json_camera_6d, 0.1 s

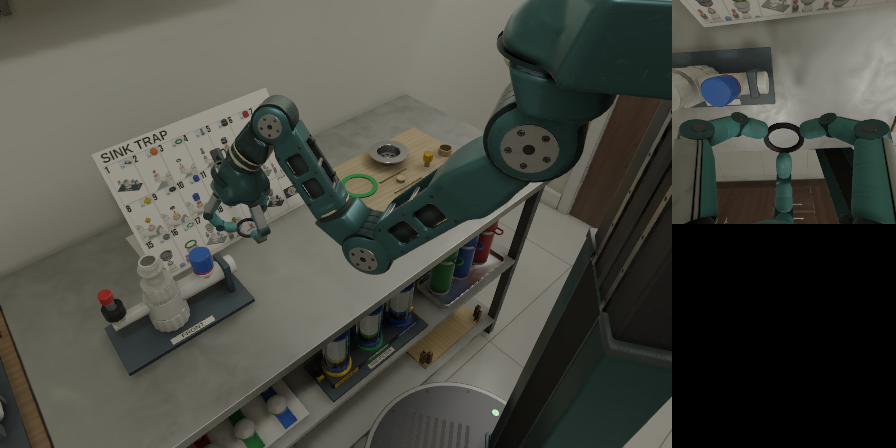R -165 11 886, 0 74 68, 99 -7 8, 39, tips 0 -28 136, 24 14 136, -24 14 136. Base. Camera 783, -2 -73 -68
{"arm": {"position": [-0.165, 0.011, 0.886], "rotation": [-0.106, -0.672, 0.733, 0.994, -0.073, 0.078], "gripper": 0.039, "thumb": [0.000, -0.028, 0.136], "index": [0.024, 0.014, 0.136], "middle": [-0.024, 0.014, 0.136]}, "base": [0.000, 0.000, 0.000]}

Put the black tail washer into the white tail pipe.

{"arm": {"position": [-0.214, 0.022, 0.863], "rotation": [-0.167, -0.665, 0.728, 0.986, -0.114, 0.122], "gripper": 0.024, "thumb": [0.000, -0.026, 0.135], "index": [0.020, 0.011, 0.134], "middle": [-0.020, 0.012, 0.134]}, "base": [0.000, 0.000, 0.000]}
